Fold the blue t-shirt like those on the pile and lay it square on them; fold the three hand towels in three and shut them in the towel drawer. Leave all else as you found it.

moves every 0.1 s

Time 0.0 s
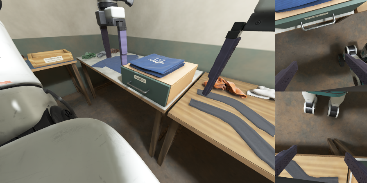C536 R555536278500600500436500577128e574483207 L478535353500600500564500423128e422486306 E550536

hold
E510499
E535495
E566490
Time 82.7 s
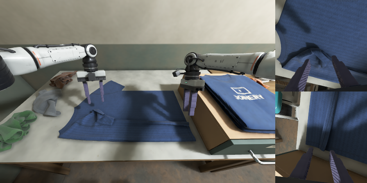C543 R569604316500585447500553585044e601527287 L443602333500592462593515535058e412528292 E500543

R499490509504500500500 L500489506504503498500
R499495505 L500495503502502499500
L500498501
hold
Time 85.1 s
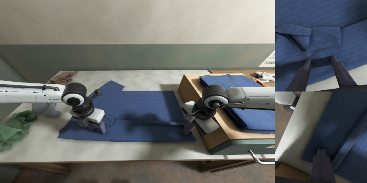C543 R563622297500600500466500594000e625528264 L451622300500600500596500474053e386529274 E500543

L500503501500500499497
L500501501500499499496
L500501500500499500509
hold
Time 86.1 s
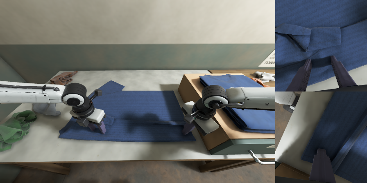C543 R563623297500600500466500594000e625528264 L451623300500600500597500474052e386529274 E500543

R500498502500507500500 L505497503
R500498504500508500500 L507497506
R500498506500507500500 L508498508
R500499508500506500500 L507499509
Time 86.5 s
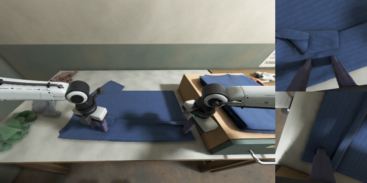C543 R563622299500600500476500597000e625528265 L454622302500600500597500474052e388529276 E500543

R500500508500506500500 L506500510
R500500508500506500500 L505500512
R501500509500506500500e498496503 L504500513
R501500510500505500500 L504500515
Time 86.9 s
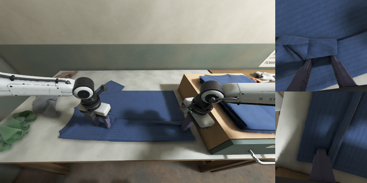C543 R564622302500600500485500599000e624527266 L456622307500600500597500474052e391529279 E500543

R500500512500505500500 L504500516
R500500512500505500500 L503500517
R501500513500505500500 L502500519
R501500514500505500500 L502500520
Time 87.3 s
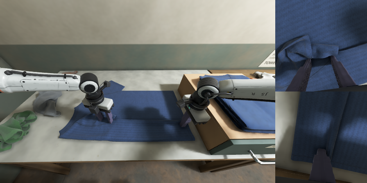C543 R564622308500600500493500600000e622527269 L457622315500600500597500474052e395530282 E500543

R501501514501505500500 L502500521
R501501512501505500500 L501500518e507499505
R500500509 L500500513e506498504
R500500505500501500500 L500500507
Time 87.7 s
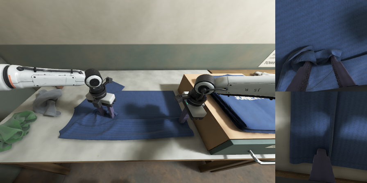C543 R564622313500600500499500600000e620528271 L458622323500600500597500474052e398530285 E500543

hold
hold
hold
hold
hold
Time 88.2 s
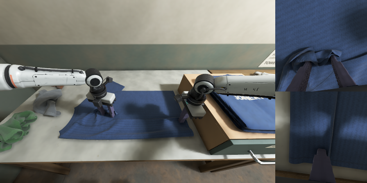C543 R564622313500600500500500600000e620528271 L458622323500600500597500474052e398530285 E500543

R500500498 L500498504
R500500496 L500496509
R500500495 L501497514
R500500494 L501499517
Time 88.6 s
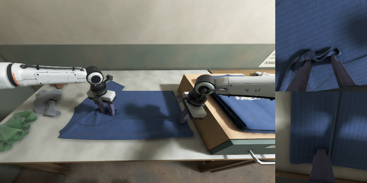C543 R564622312500600500500500600000e621528270 L458621327500600500597500475052e400530286 E500543

R500500493 L502500519
R500500493 L503500521
R500500494 L504500522
R500501495 L503500521
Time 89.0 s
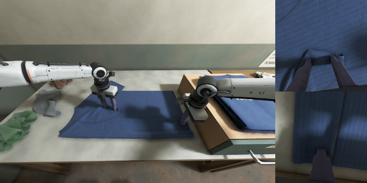C543 R564622309500600500500500600000e622528269 L459621336500600500597500474052e405532289 E500543

R500501495 L503500520
R500500496 L504500519e514502507
R500500497 L503500518e513501506
R500500498500500500510 L502500516e512500505
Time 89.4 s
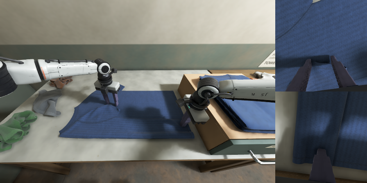C543 R564622307500600500500500600000e622528268 L461621345500600500597500474052e411533292 E500543

R500498499500500500507 L501498513500501500500e510500504
R500496500500500500509 L499495511500502500500e506500502
R500492501 L498492510501503500500
R499487501500500500503e499493499 L497488510501503500500
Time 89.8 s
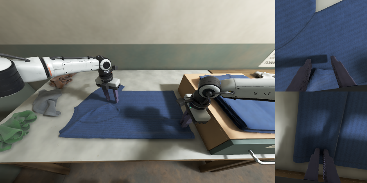C543 R564621307500600500500500600010e623527268 L461619349500600499596500472052e414533293 E500543

R499483502e500490498 L497483509500502500500
R499481502499500500514 L497481508500502500500
R499478504 L495479507500503500500
R499478504500500500500 L494478506500503500500
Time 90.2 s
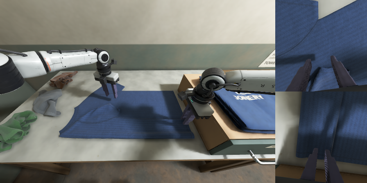C543 R564612308500600500500500600018e622524267 L459611353500600500595500468052e416530293 E500543

R499481503 L495481504500502500500
R500486503 L497486502
R500493502 L498493501
R500498501500500500503
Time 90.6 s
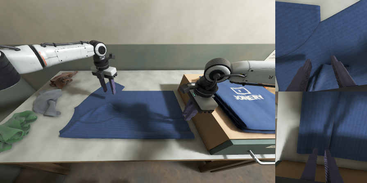C543 R563606310500600500500500600018e623522266 L457604355500600500594500466052e415528293 E500543

R500500500
hold
hold
hold
hold
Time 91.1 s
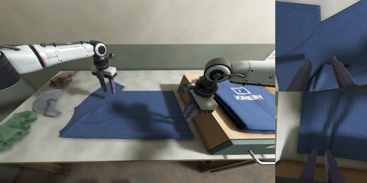C543 R563606310500600500500500600021e623522266 L457604355500600500594500466052e415528293 E500543

B504500500
B517500500
L500501501500501500500 B531500500
B539500500
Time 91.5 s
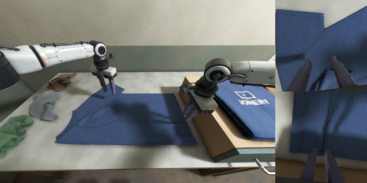C543 R563606310500600500500500600021e623522264 L457604355500600500594500465052e415528291 E500543

B536500500
B524500500
hold
hold
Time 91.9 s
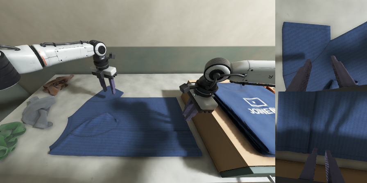C543 R563606310500600500500500600021e623522266 L457605355500600499594500465052e415528293 E500543

hold
hold
hold
hold
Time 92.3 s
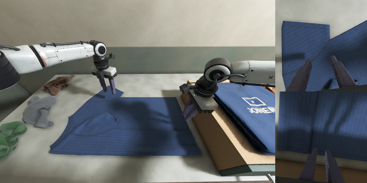C543 R563606310500600500500500600021e623522266 L457605355500600500594500465052e415528293 E500543

R500500504 L499500501500503501500
R501500509500500500503 L499500504500506502500
R501500513 L499501507501510504500
R501501516500500500506 L498500508501513505500
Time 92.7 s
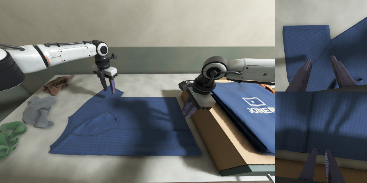C543 R564606314500600500500500600027e621522268 L457605357496600501589504455052e418528294 E500543

R501501517 L497501508501514505500
R501501518 L497501508501513505500
R501501517 L497501508501513505500
R501501517500500500505 L497501509500514505500
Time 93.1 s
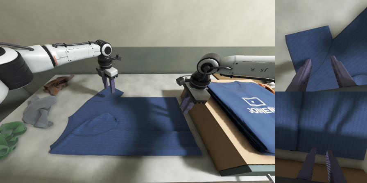C543 R564606322500600500500500600032e618522271 L455605360489599503577511437052e422529295 E500543

R502500517 L497501509501514505500
R502501516501500500503 L498501508501513505500
R501502515 L497501509501513505500
R501502515 L497502509501514505500
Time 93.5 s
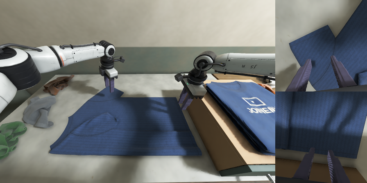C543 R565607329500600500500500600035e615523275 L454605364482598507561517423052e426530296 E500543

R501502515 L497502509501514505500e507497501
R501502515500500500505 L498502508501513505500
R501501514 L498501509501513505500
R501501514501500500503 L497502509501514505500
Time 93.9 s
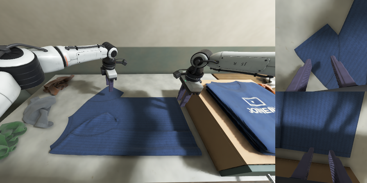C543 R565607335500600500500500600043e612524278 L453606368477597513542522412052e429529297 E500543

R501502513 L497502508501514505500
R501503513e491498507 L498502508501514505500
R501502513e491499507 L498502509501513505500
R500502513500500500505 L497503509501513505500
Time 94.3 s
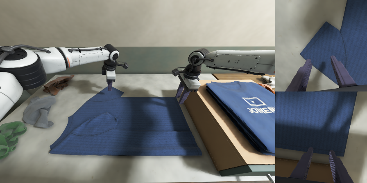C543 R566608341500600500500500600048e609524281 L452607372473594519521525405052e430530297 E500543

R501503511 L497503509501514505500
R501502511 L497502508500514505500
R501503511 L497502508499512506500
R500504511 L497503509498511507500
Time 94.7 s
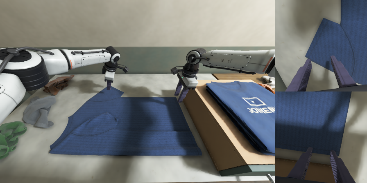C543 R566610346500600500500500600048e606526284 L451608376469592524499525403052e431531297 E500543

R500504511 L497504509497512508500
R501504510 L498505509497512508500
R501505509 L498505509497511508500
R501505510 L497505509497511509500
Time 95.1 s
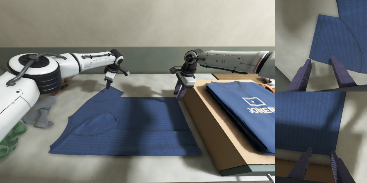C543 R566612350500600500500500600048e602528286 L449610380462589525479518404052e438535298 E500543

R500506510 L497505509497512509500
R500506509 L497506509497512508500
R501506508 L497507509497512508500
R501507508 L498507509498511508500
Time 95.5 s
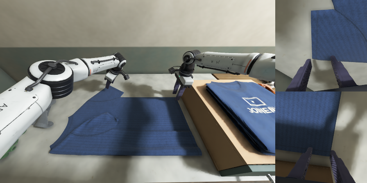C543 R567614354500600500500500600048e599530288 L448613384456585529459510409052e445539298 E500543

R500508508 L498507509498511508500
R500507507 L497506509497511508500
R500505506 L498506507497509507500
R501504504 L499504505499507505500
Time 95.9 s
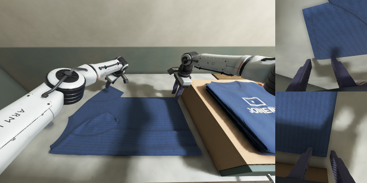C543 R567617357500600500500500600048e596533290 L447616387451581532446501416052e451545298 E500543

L499502503500504502500
hold
R499500500
hold
R500501500
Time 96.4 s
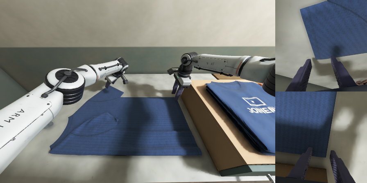C543 R567618357500600500500500600048e596533290 L447616387451581533444500417052e451545298 E500543

R500502500 L500502500
R501504500 L500504500
R501507500 L501507500
R501510500 L501509500
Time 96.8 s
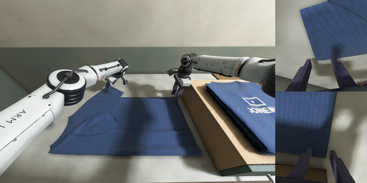C543 R567619357500600500500500600048e596534290 L447618388451581533444500417052e451546298 E500543

R501511500 L500510500
R501510500 L499510500
R500507500 L500508500
R500505500 L501506500
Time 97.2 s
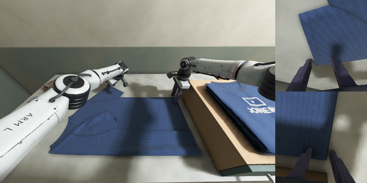C543 R567624357500600500500500600048e595536291 L447622387451581533444500417052e454550297 E500543

hold
hold
R500503499500500500494 L499502499500500500492
R500503497500500500488 L499502497500500500485
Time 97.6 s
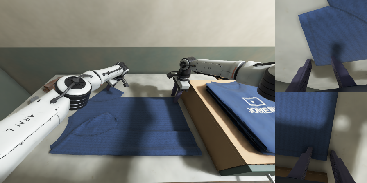C543 R567624357500600500500500600048e595536291 L447622387451580534444500417052e453550297 E500543

R500503496 L498502497
R500503496500500500482 L498502497499500499482
R501503496 L498502497
R501503497500500500493 L498502497500500500493e494492502
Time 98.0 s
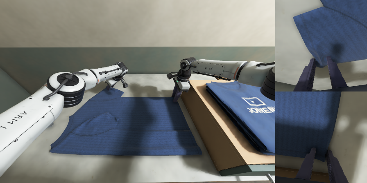C543 R567624356500600500500500600030e597536290 L446622386452581533444500417031e449547298 E500543

R501503496 L497502497e493493501
R501503497500501500494 L497503497500500500494e493497502
R500503496 L497502496
R500504496500500500494 L498502497499500499493
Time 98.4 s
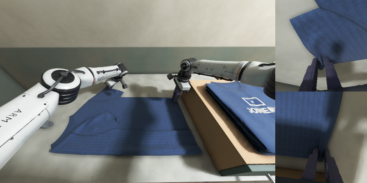C543 R567624355500600500501500600017e598535290 L445622385451580534444500417018e446545298 E500543

R500503496 L497502497
R500503496500500500496 L498502497500500500497
R501503496 L498502497
R501504496 L497502497500499500495
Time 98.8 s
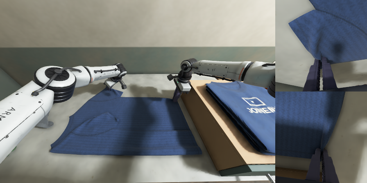C543 R567624353500600501500499600006e599535289 L444622384451580534444500417007e444543299 E500543

R501504496 L497502497
R501504495 L498502497499500500500
L498502498
hold
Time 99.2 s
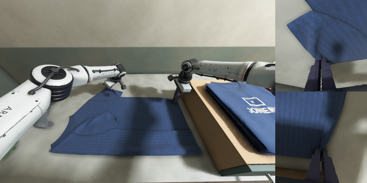C543 R567624352500600501500499600006e601535288 L444622383451581533444500417004e442542299 E500543

hold
hold
R500502498 L499497497500498498500
R500500497 L500492493500497496500
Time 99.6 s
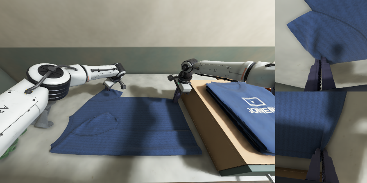C543 R567624352500600501500499600006e601534288 L444621381452582533445501416004e441542298 E500543

R500497496 L500484489500496494500
R501494495 L500479486501494493500
R501492496500500500495 L500478484501494493500
R500492496 L500479483500494493500e479478495
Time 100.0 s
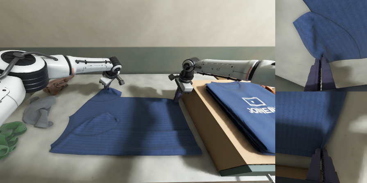C543 R567621350500600500500500600006e602533287 L444613375458586531452508413004e430533297 E500543

R499493496 L500480483500494492500e479479494
R500494496 L501481483500494492500e479481492
R500494495 L501482482500494492500
R500494495 L500483481500493492500
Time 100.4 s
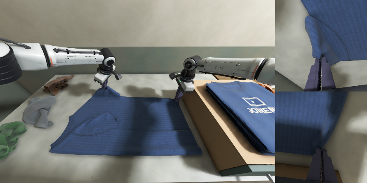C543 R567618348500600500500500600004e604531285 L444604367467590528462514409004e421524294 E500543

R500495494502500500500 L500483480500493493500
R500495494504500500500 L500483479500492493500
R501495494505500500500e511492491 L500482478500492492500
R500496493504500500500e510492491 L500483477500492492500
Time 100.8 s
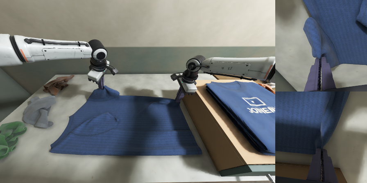C543 R567616345500600506500494600004e608528282 L444596358474593526475519405004e411518289 E500543

R500496493504500500500e510494491 L501484476500491493500
R500496493504500500500 L501485476500491493500
R500497493505500500500 L500487476500492492500
R500497493505500500500 L500489476500492492500
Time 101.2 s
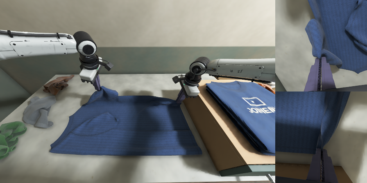C543 R567614342501599514500486599004e613526278 L444590347482596524489522403004e401515283 E500543

R500498493504500500500 L500493478500492493500
R500499494504500501500 L501497478501492494500e485496487
R500500494504500500500 L501501479502491495500
R500501494505500500500 L500505479503491496500
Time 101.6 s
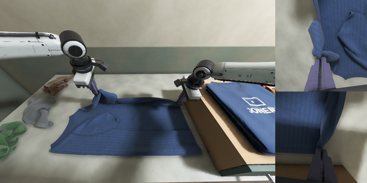C543 R567614339500598520500480598004e616525274 L445589337488596525504526403004e394514277 E500543

R500501495505500500500 L500509480503491497500
R500501495505500500500 L500512480503491497500
R500502495505500500500 L500516480503491497500
R500503495504500500500 L500519480503491497500
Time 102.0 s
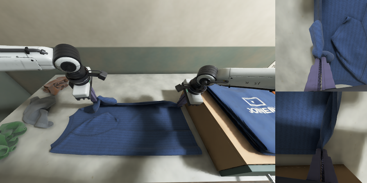C543 R567615337500596528500472596004e620526271 L445595328488595528519530407004e389516273 E500543

R500503495504500500500 L500522481503491497500
R500503495505500500500 L500524482503492497500e495507497
R500503496504500500500 L500521485503493498500
R500502497502500501500 L501515490502495498500
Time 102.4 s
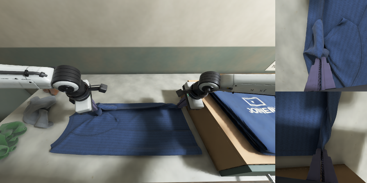C543 R567616335500594534500466594004e622527268 L445604321488594532531534411004e386519272 E500543

L500509495501497499500
R500501500501500500500
hold
hold
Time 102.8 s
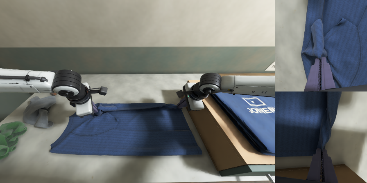C543 R567616335500594534501466594004e623527268 L445606320488594532532534412004e386521272 E500543

hold
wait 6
R500500499 L500502496501499500500
R500501498 L500504492501497500500
R500501497501500500500 L500506488501495500500
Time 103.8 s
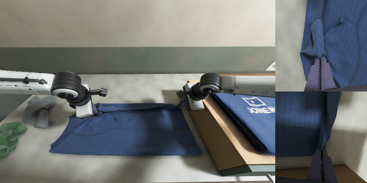C543 R567616335500594534501466594004e623527268 L445606319488594533534535413004e386521271 E500543

R500502496502500500500 L500508485502493500500
R500503496502500500500 L500509484502493500500
R500503496502500500500 L500509484501493500500
R500502495 L500509484501494500500
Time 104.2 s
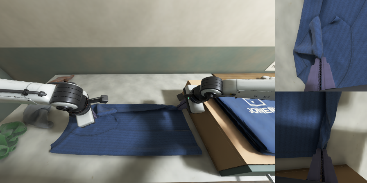C543 R567617333500593537500463593004e624528266 L445610312484593534543537418004e386523273 E500543

R500502495 L500509484502494501500
R500503495 L500509484502494502500
R501503496 L500509484502495503500e512501512
R501502497 L500508487501496502500
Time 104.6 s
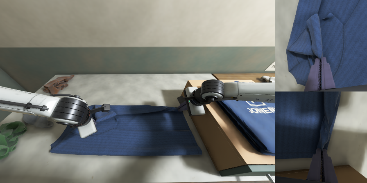C543 R567618331500593537500463593004e625529265 L445614305479591535548541423004e390524276 E500543

R500501498 L500505492501496501500
L500503495
hold
hold
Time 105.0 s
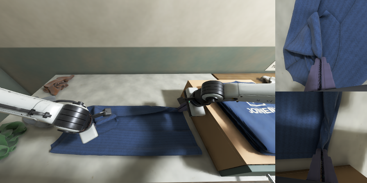C543 R567619330500593537500463593004e625529265 L445616302477591535551542425004e391525278 E500543

hold
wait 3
L500496503498501503500
L500492507495502505500
L500489511493503507500
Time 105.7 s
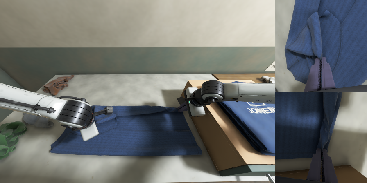C543 R567619330500593537500463593004e625529265 L445614304474591532548541423004e393524279 E500543

L500486514491504509500
L500484515490504509500
L500483516491504509500
L499484516491505510500
